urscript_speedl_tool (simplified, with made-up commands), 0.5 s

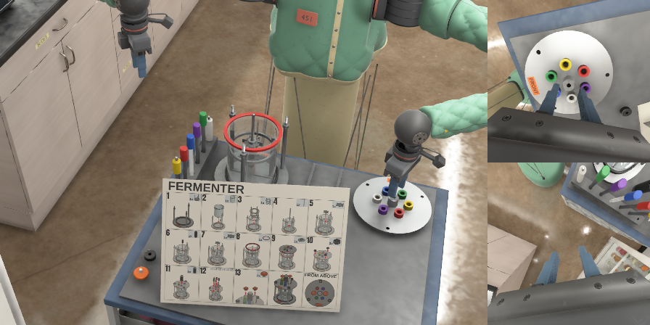R -256 1014 1452, 0 100 0, 41 0 -91, 39. L 433 1215 1215, 0 100 0, -63 0 -77, 37. Base. Camera 1304, 2 68 73, 100 -2 0

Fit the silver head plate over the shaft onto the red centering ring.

right: speedl(in_tool([0.000, -0.001, 0.000, 0.00, 0.00, 0.00]), a=5)
right: rq_move(165)
left: speedl(in_tool([-0.001, 0.001, 0.028, 0.00, 0.00, 0.00]), a=5)
left: rq_move(170)
set_base([0.000, 0.000, 0.000])
